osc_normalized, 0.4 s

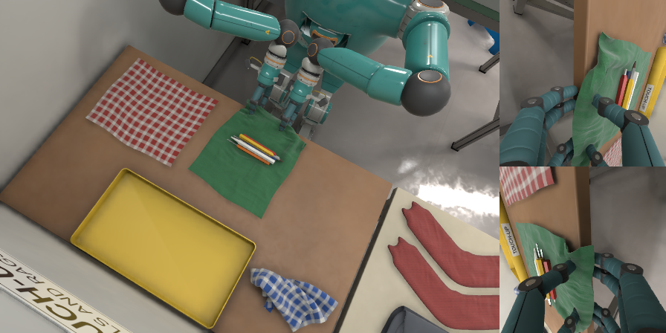R 458 -72 803, 64 0 -77, -77 1 -64, 15, tips 0 -17 145, 12 14 146, -12 15 146. L 459 33 801, 65 0 -76, 76 -1 65, 17, tips 0 18 144, 12 -16 146, -12 -16 146. Base. Camera 912 98 1669, -31 -10 -95, -49 87 7

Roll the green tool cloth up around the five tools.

[0.000, 0.000, 0.000, 0.000, 0.000, 0.000, 1.00, 0.000, 0.026, -0.006, 0.000, -0.024, -0.002, 0.000, -0.020, -0.003, -0.003, -0.001, 0.004, 0.000, 0.000, 0.000, 1.00, 0.000, -0.124, -0.054, 0.000, 0.095, -0.040, 0.000, 0.102, -0.040, -0.002, 0.000, 0.000]
